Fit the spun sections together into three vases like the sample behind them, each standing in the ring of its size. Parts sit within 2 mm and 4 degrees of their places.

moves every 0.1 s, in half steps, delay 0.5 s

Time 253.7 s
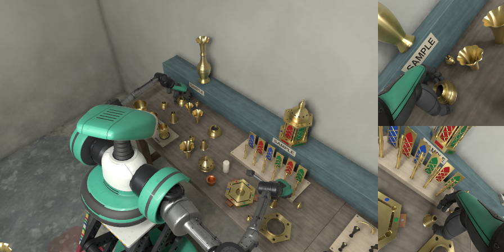C546 R575781414500600500575499566038t515520624i524573625m506574625r490540566l479539560e515717325 L472795589501600500405501470061t515494624i524418625m507418625r490460564l479461557e391747523

L500484500
L500482500r500499498l500499498
R500500500 L500478500
L500476500
L500476500r499499499l500499499
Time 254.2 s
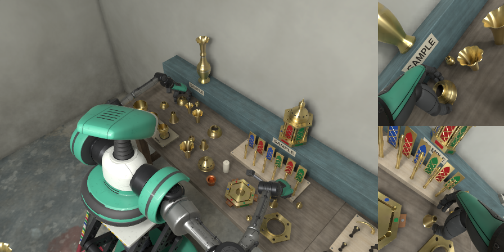C546 R575781414500600500575500566038t515520624i524573625m506574625r490540566l479539560e515717325 L472794589501600500405501470060t515493624i524418625m507418625r490460560l479460554e391747523

L500480500
L500484500
Lr500499499
hold
hold
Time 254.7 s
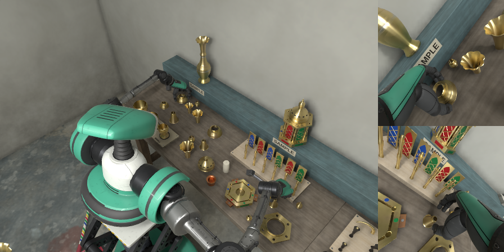C546 R575781414500600500575500566038t515520624i524573625m506574625r490540566l479539560e515717325 L472789589501600500405501470060t515493624i524418625m507418625r490459557l479459552e390745524

L497482495
L493464485
L483450461
L471448435e421492497
L457450419e406488492
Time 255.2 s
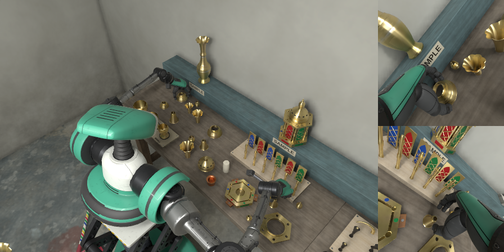C546 R575781414500600500575500566038t515520624i524573625m506574625r490540566l479539560e515717325 L472787589501600500405501470060t515493624i524418625m507418625r490458556l478458551e390744524

L448456413e402484485
L439466413
L434472414
L430478415
L430478415
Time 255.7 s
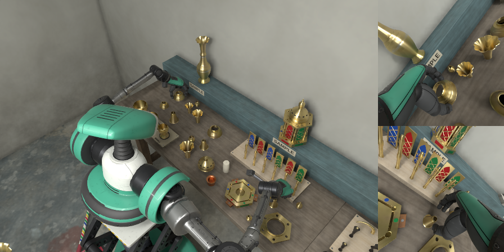C546 R575781414500600500575500567038t515520624i524573625m506574625r490540566l479539560e515717325 L468776579501600501405502470060t515493624i524418625m507418625r490458556l478458551e380743524

L430478415
L432478417
L438486426
L450496440
L467512462
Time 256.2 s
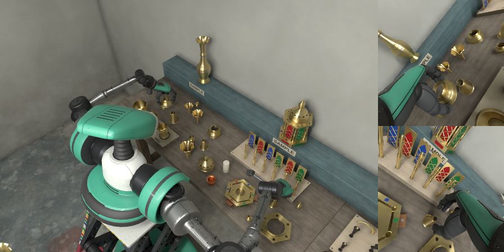C546 R575781414500600500575500566038t515520624i524573625m506574625r490540566l479539560e515717325 L451769557501600501405502470060t515493624i524418625m507418625r490458556l478458551e354737518

L483526481
L494522493
hold
hold
hold
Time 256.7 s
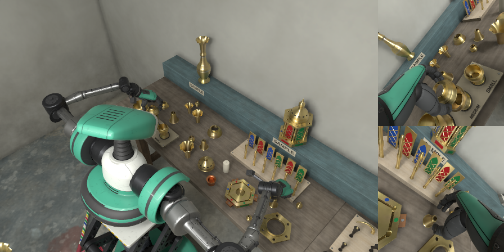C546 R575781414500600500575499566038t515520624i524573625m506574625r490540566l479539560e515717325 L435766539501600501405502470060t515493624i524418625m507418625r490458556l478458551e333720505

L500500500500500502500
L500504500503500503500
L500508500
L500508500
L500510500
L500510500
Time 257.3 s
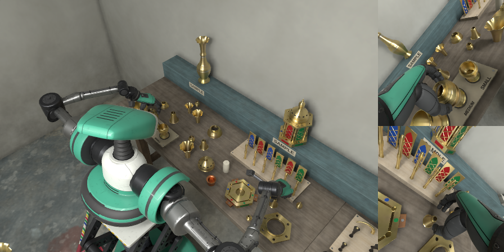C546 R575781414500600500575500566038t515520624i524573625m506574625r490540566l479539560e515717325 L433769537501600500405501470060t515493624i524418625m507418625r490458556l478458551e331717502

L500510500
L500510500
L500510498
L500498500
hold
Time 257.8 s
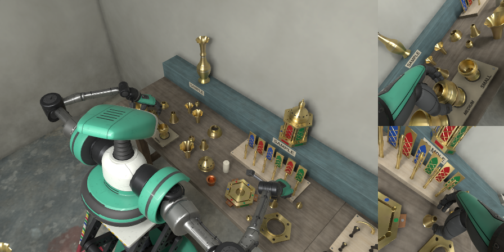C546 R575781414500600500575500566038t515520624i524573625m506574625r490540566l479539560e515717325 L433772538500600501405500470060t515493624i524418625m507418625r490458556l478458551e331717503

hold
hold
hold
L500500498
hold
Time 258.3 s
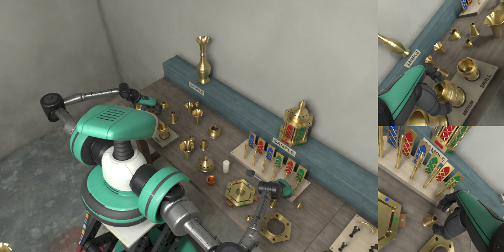C546 R575781414500600500575499566038t515520624i524573625m506574625r490540566l479539560e515717325 L434773538500600501405500470060t515493624i524418625m507418625r490458556l478458551e331718503

hold
L498500498t500485499i500507500m499507499r500499499
Lt500493500i500503500m500503500r500499500
L500498498t500501500i499500500m501500500r500501500
Li500499500m500499500r500501500
Lt500501500i500498500m500498500
L500486500t500502500i500498500m500498500
L500468500t500501500i500499500m500499500
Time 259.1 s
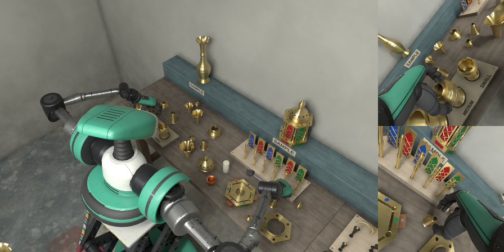C546 R575781414500600500575500566038t515520624i524573625m506574625r490540566l479539560e515717325 L433773537500600501405500470061t515493624i524418625m506418625r490457556l478458551e331717503

L500450500t500503500i500495500m500495500r500500502l500501501
L498436500t500501500i500494500m500495500r500501504l501502503
L501444512t500499500l501502505
L507468529500496500500t500499500i500498500r500501506
L512496553498492500500t500499500
L518514578498490500500r500500504l500500502
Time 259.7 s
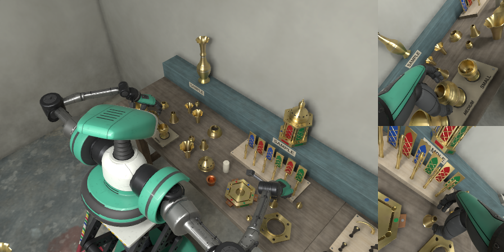C546 R575781414500600500575500566038t515520624i524573625m506574625r490540566l479539560e515717325 L434770537500600501405500470066t515496624i524416625m507415626r490458556l478458551e331717503

L521524594500488498500r500500502
L522528600500486498500r500500502l500500502
L521530602502486500500
L523532603502486500500l500500502
L521538592502486500500
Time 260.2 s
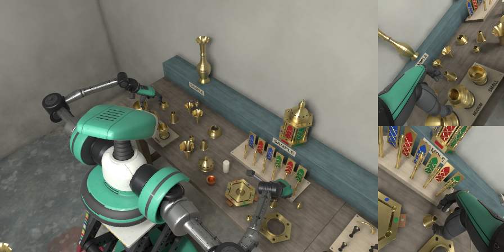C546 R575781414500600500575499566038t515520624i524573625m506574625r490540566l479539560e515717325 L435759543500600501405500467071t515497624i524410625m507410626r490460563l479461556e334721506

L516546572502488500500
L509554551502492500500
L506558534
L502556520e506510501
L502548510
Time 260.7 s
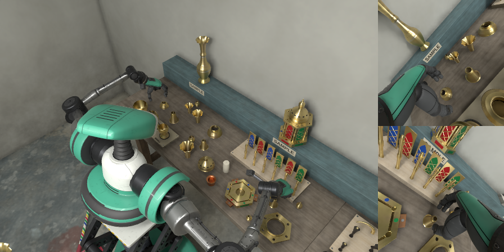C546 R575781414501600500575499566038t515520624i524573625m506574625r490540566l479539560e515717325 L441767569501600500410500457071t515497624i524410625m507410626r490460566l478461559e349736516

L501530504
L500514500
hold
hold
L500502498
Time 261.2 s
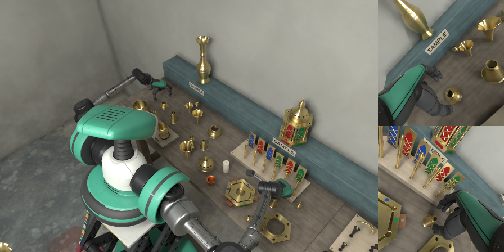C546 R575781414500600500575500566038t515520624i524573625m506574625r490540566l479539560e515718325 L444781581501600500413500451071t515496624i524410625m507410625r490460566l478461560e358742519

L500514500
L500528500500500498500
L500538500
L498540500
L500532500502500500500
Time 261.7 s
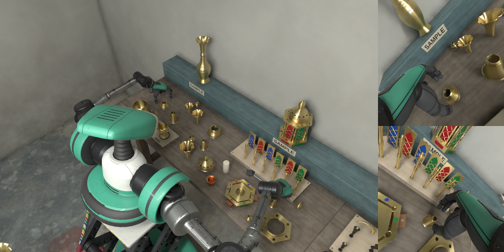C546 R575781414500600500575499566038t515520624i524573625m506574625r490540566l479539560e515718325 L444785582501600500413501451071t515496624i524410625m507410625r490460566l478461560e358743519

L500522498
L500510498
hold
hold
L500504500
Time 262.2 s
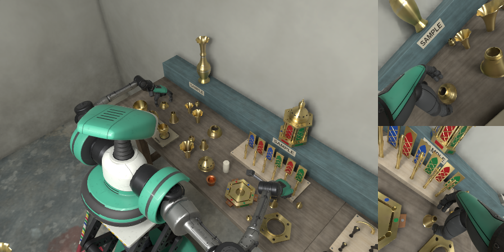C546 R575781414500600500575500566038t515520624i524573625m506574625r490540566l479539560e515718325 L444792582502600500413501451071t515496624i524410625m507410625r490460566l478461560e358745518

Lt500497500i500503500m499503500
Lt500495500i500505500m499505500
hold
Lt500494500i500505500m500505500
Li500505500m500505500
Lt500494500i500505500m500505500
Lt500494500i500505500m500505500
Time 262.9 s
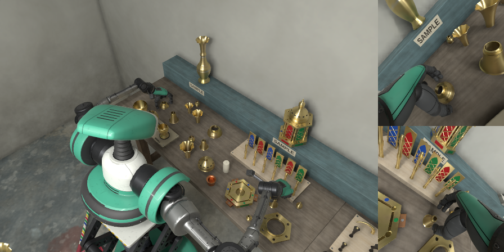C546 R575781414500600500575500566038t515520624i524573625m506574625r490540566l479539560e515718325 L444795582502600501413502451071t515496624i524410625m507411626r490460566l478461560e358746518

Lt500494500i500505500m500505500
Lt500494500i500505500m500505500
Lt500494500i500505500m500505500
Lt500494500i500505500m500506500
Lt500494501i500505500m500506500
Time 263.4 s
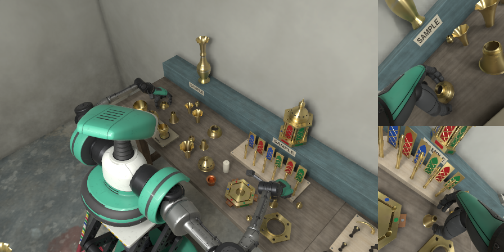C546 R575781414500600500575499566038t515520624i524573625m506574625r490540566l479539560e515718325 L444795582501600501413501451060t515494624i524419625m506419626r490460566l478461560e358746518

Lt501497501i500501500m500501500
Lt501491500i500502500m500502499r500500499l501500499
Lt501485499i499505499m500505498r500500497l501500497
Lt501482498i499507498m500507497
Lr500500497l501500497
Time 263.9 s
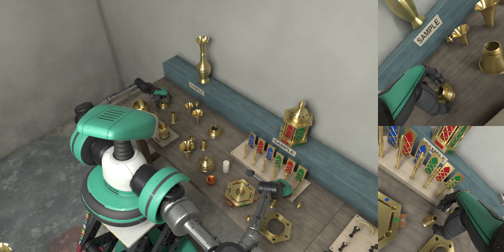C546 R575781414500600500575499566038t515520624i524573625m506574625r490540566l479539560e515718325 L444795582502600501413502451049t514491624i524427626m506427626r490460566l478461560e358746518

L500502502t501483498i499508499m500508498r500500497l501500498
L500500502t501483498l500500498
L500496500r500500497l500500498
L500492500
L500488500r500499497l500499498
L500486500
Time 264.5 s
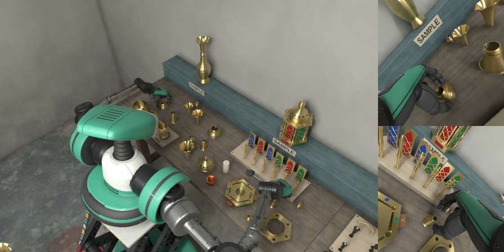C546 R575781414500600500575500566038t515520624i524573625m506574625r490540566l479539560e515718325 L444795582501600501413501451047t515489624i523427625m506427625r490460561l479461555e358746518

L500482500
L500478500r499499498l500499498
L500474500
L500474500
L500480500r500498499l500499500
L500486500
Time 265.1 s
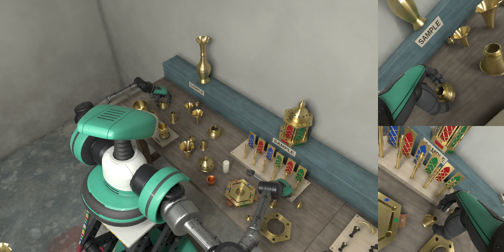C546 R575781414500600500575500566038t515520624i524573625m506574625r490540566l479539560e515718325 L444793582502600501413502451047t515489624i523427626m506427625r491459558l479460553e357745518

hold
hold
hold
L503484495
L510470488500504500500
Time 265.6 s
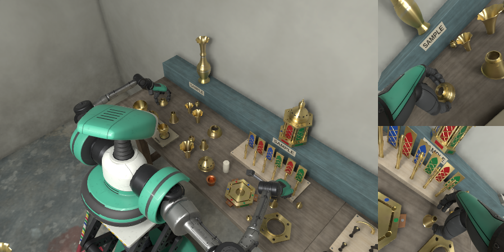C546 R575781414500600500575500566038t515520624i524573625m506574625r490540566l479539560e515718325 L444787582502600501413502451047t515489624i523427626m506427625r490458556l478459551e357744518

L524460470500514500500
L542462450498524500500
L553462433498530500500
L555460424500534500500
L542464421500532500500
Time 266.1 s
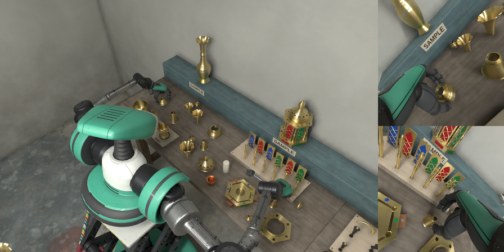C546 R575781414500600500575500566038t515520624i524573625m506574625r490540566l479539560e515718325 L445786582502600501413502451047t515489624i523427626m506427625r490457556l478458551e357744518

L524468423500526500500
L507470414498524500500e478484495
L495470403498522500500
L485472397498522500500
L479474396498522500500
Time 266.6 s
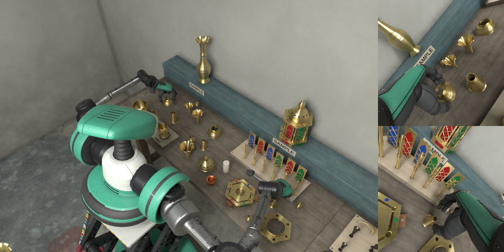C546 R575781414500600500575500566038t515520624i524573625m506574625r490540566l479539560e515718325 L455776568502600500404502471047t515489624i523427626m506427625r490457556l478458551e360743520

L477476397498522500500
L478482400498522500500t500484498m500507498
L482504418498518500500
L486524440498512498500
L492540465496506501500
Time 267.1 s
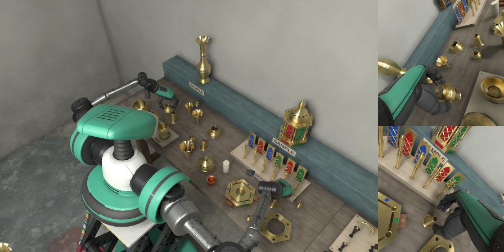C546 R575781414500600500575500566038t515520624i524573625m506574625r490540566l479539560e515717325 L456768544501600500400501493047t515489624i523427626m506427625r490457556l478458551e354739518

L497540486498502500500
L500526498
hold
hold
hold
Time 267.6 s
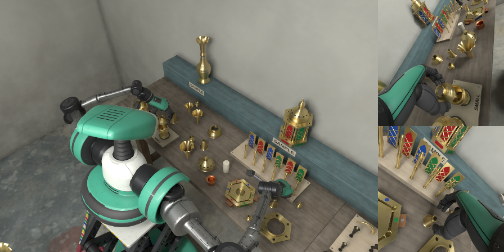C546 R575781414500600500575500566038t515520624i524573625m506574625r490540566l479539560e515717325 L450767521501600500401501510047t514489624i523427626m506427625r490457556l478458551e345734514

L500500500
L500506500
L500510498
L498510498498500498500
L498510500
L500510500
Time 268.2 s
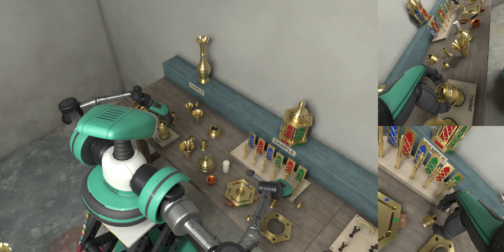C546 R575781414500600500575500566038t515520624i524573625m506574625r490540566l479539560e515717325 L450773519501600499401501511047t514489624i523427626m506427625r490457556l478458551e343734513

L500512500
L500510500
L500498500
hold
hold
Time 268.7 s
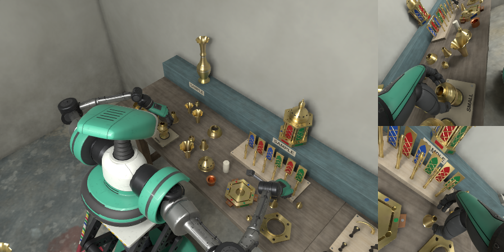C546 R575781414500600500575500566038t515520624i524573625m506574625r490540566l479539560e515717325 L450775519502600498401502511047t514489624i523427626m506427625r490457556l478458551e343734512

L500500500
hold
hold
L500498500t501485498
Lt501493500i500503500m500503500
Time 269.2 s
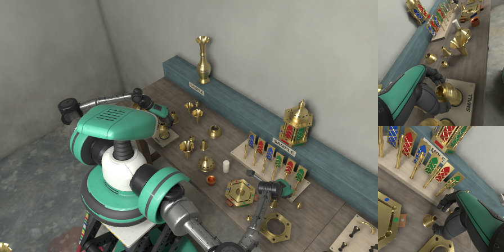C546 R575781414500600500575500566038t515520624i524573625m506574625r490540566l479539560e515718325 L450776519502600498401502511047t514489624i523427626m506427625r490457556l478458551e343734512

Lt500501500i500499500m500499500
L500494500t500501500i500499500
L500480500t500501500i500498500m500498500
L500462500i500499500m500499500
L500440500t500502500i500495500m500494500r500501502l500501501
L502426500t501507500i500489500m500489500r500503503l501502505
L515434501500498500500t501512500i500484500m500485500r500501505l500501503
L531458503500494500500t501515500i500483499m500483499r500501503l501501505
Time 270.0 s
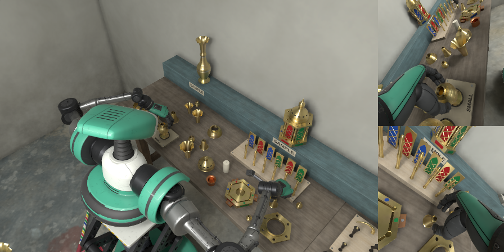C546 R575781414500600500575500566038t515520624i524573625m506574625r490540566l479539560e515717325 L450775519502600498401502511050t514490624i524426626m506426626r490457556l478458551e343734512

L559492505500490500500t500515499i500486500m500483500r500499505l501501504
L581516506500486502500t500509499m500488500r500501505
L596528507502484502500t500502500i500494500m500494500r500501505l500501502
L600532508502482500500r500500502l500500501
L602534508502482500500r500500501l500500501
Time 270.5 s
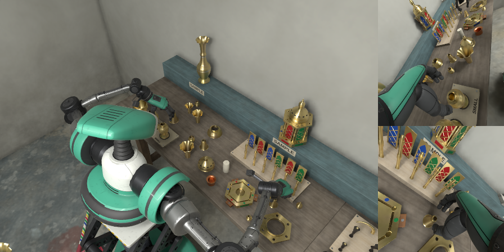C546 R575781414501600500575499566038t515520624i524573625m506574625r490540566l479539560e515717325 L452760519502600498400502510073t515499625i524411626m506412626r490459560l478460555e346734515

L602534508502482500500
L604532507502482500500
L604532507503482497500
L602534508503482497500
L600534508502482500500
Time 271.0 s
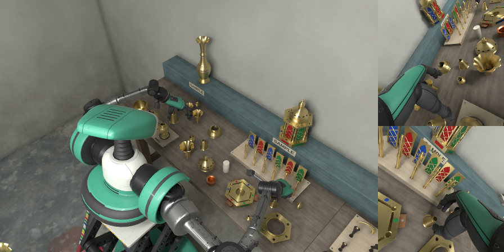C546 R575781414500600500575500566038t515520624i524573625m506574625r490540566l479539560e515718325 L474765521501600498400501496096t515509624i524399626m506398626r490460566l479461559e368745522

L596532509502482500500
L586532507502484498500e574498483
L556536504502490498500
L530534504502494500500
L509522502
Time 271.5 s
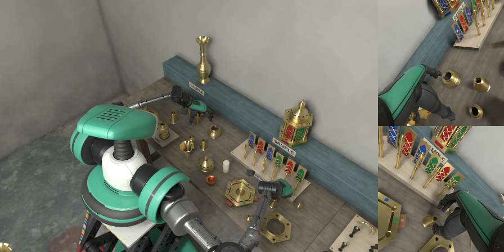C546 R575781414501600500575500566038t515520624i524573625m506574625r490540566l479539560e515717325 L501774522501600499402500480095t515509624i524399626m506398626r490460566l479461559e394751521

hold
L500502500502500498500
hold
hold
L498516500
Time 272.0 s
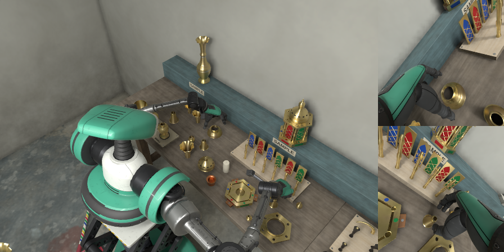C546 R575781414500600500575500566038t515520624i524573625m506574625r490540566l479539560e515718325 L517782523500600500404500471095t515509624i524399626m506398626r490460566l479461559e411751517

L498536500
L498548500
L500548500
L500540500
L500528500
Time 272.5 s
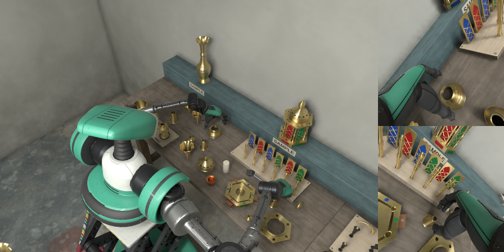C546 R575781414500600500575500566038t515520624i524573625m506574625r490540566l479539560e515718325 L518783523501600501404501470095t515509624i524399626m506398626r490460566l479461559e411752517

L500514500
hold
hold
hold
L500502500t500499500
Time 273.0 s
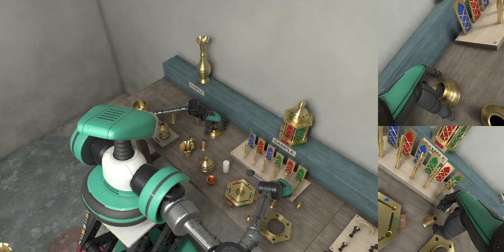C546 R575781414500600500575500566038t515520624i524573625m506574625r490540566l479539560e515718325 L517794523501600501404501470095t515509624i524399626m506398626r490460566l479461559e410756515

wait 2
L500502500498500500500
hold
Lm501500499
Lt500495501i500499499m501502500
Lt500493501i500501499m500505500
Li500501499m500506500
Lt500495500i500499499m500506500
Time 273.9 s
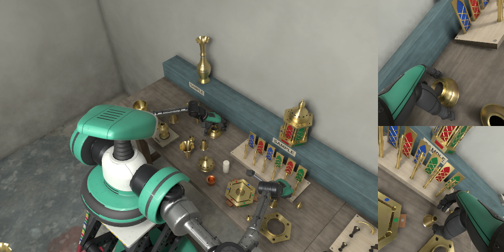C546 R575781414500600500575500566038t515520624i524573625m506574625r490540566l479539560e515718325 L517796523501600500405501470095t515509624i524399626m506398625r490460566l479461559e409757515

Lt500495500m500506500
Lt500495500i500497498m500506500
Lt500494500i500492498m500506500
Lt500494501m500506501
Lt500493500m500505500
Lt500498500m500505500
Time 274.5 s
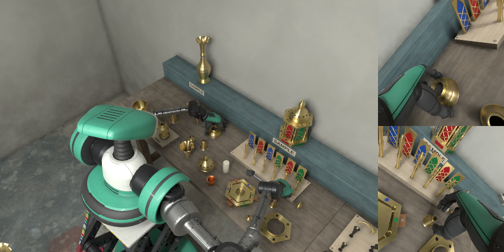C546 R575781414500600500575500566038t515520624i524573625m506574625r490540566l479539560e515718325 L517796523501600500405501470084t515503624i523404627m506404625r490460566l479461559e410757515

Lt500494500i500501500m500503500
Lt501488501i500504501m500505500r500500497l500500498
Lt501482501i500506502m500507500l501500497
L500500500t501483501r500500497
L500498500i500502500m500509499r500500497l501499497
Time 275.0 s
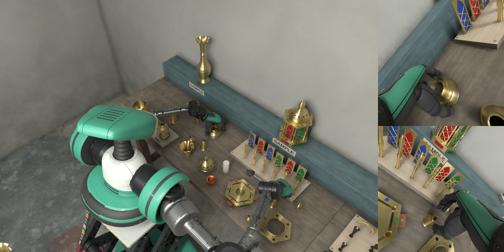C546 R575781414500600500575499566038t515520624i524573625m506574625r490540566l479539560e515718325 L517795523501600500404501470082t515500624i523397625m506409625r490460566l479461559e410757515

L500496500t500486500m500510499r500500497
L500492500m500511499r500500497l500500498
L500488500m500512499r500500497l500500498
L500484500
L500482500r500499497l500499498
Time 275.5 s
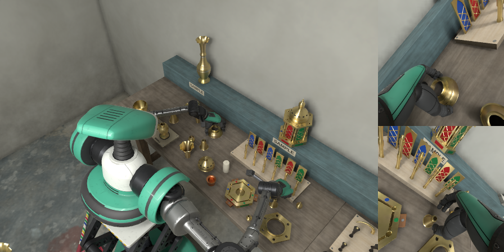C546 R575781414501600500575499566038t515520624i524573625m506574625r490540566l479539560e515718325 L517795523501600500404501470076t515497625i523404627m506408625r490460563l479461557e410757515

L500478500
L500476500
L500476500t499488500r499499499l500499499
L500480500
L500484500
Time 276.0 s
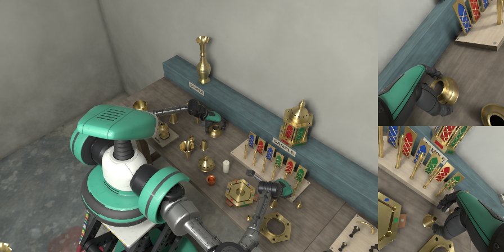C546 R575781414500600500575500566038t515520624i524573625m506574625r490540566l479539560e515718325 L517793523501600500404501470075t516496625i523405627m506408625r490460559l479460553e410756515

Lr500498499
hold
hold
L498480500
L497460503
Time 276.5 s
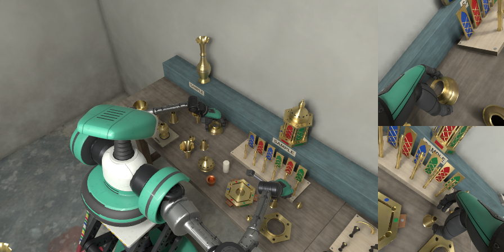C546 R575781414500600500575500566038t515520624i524573625m506574625r490540566l479539560e515718325 L517788523501600500404501470075t515496625i523405627m506408625r490458556l478459551e410755516

L484436512500498500500
L466426522500496500500e478468519
L445432539500488500500e456470524
L427450549500480500500
L417470558498478500500
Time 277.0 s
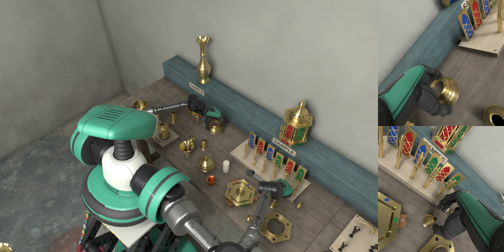C546 R575781414500600500575500566038t515520624i524573625m506574625r490540566l479539560e515718325 L517785523501600500404501470075t515496625i523405627m506408625r490457556l478458551e410754516

L413476561498480500500
L410480557500480500500
L408480554500480500500
L404482546500480500500
L402482540500480500500e416482498
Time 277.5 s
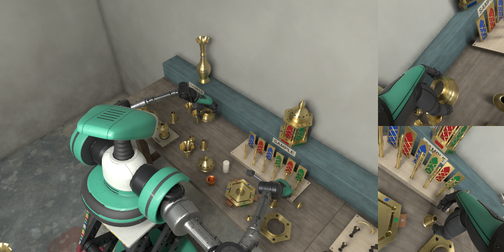C546 R575781414500600500575500567038t515520624i524573625m506574625r490540566l479539560e515718325 L505769533502600500408502461075t515496625i523405627m506408625r490457556l478458551e403748521

L399484535498482500500e412478493
L397482527498484500500t498488500e409476486
L396484519498484500500e405472478
L394484513500484500500
L394484510500486500500
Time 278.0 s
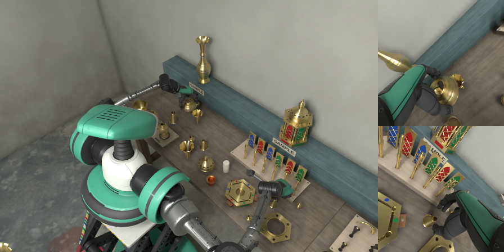C546 R575781414500600500575500566038t515520624i524573625m506574625r490540566l479539560e515718325 L481764547502600500417502444075t515496625i523405627m506408625r490457556l478458551e382746523

L393484508500486500500
L393484506498486500500
L395486505498484500500
L395488505498484500500
L399492506500486500500
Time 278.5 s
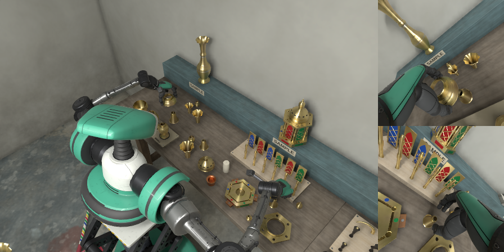C546 R575781414500600500575500566038t515520624i524573625m506574625r490540566l479539560e515717325 L453760554503600500427503432075t514496625i523405627m506408625r490457556l478458551e357739520

L417512506500488502500e458432434
L441532503498492502500e476464456
L468542503498496500500
L486538503
L496526499
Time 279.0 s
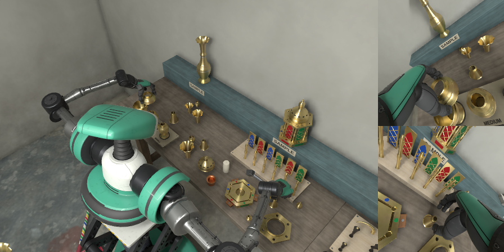C546 R575781414500600500575500566038t515520624i524573625m506574625r490540566l479539560e515717325 L426757556504600500437502423075t514496625i523405627m506408625r490457556l478458551e333719504

hold
Lt501488500
hold
hold
L500500500502500498500
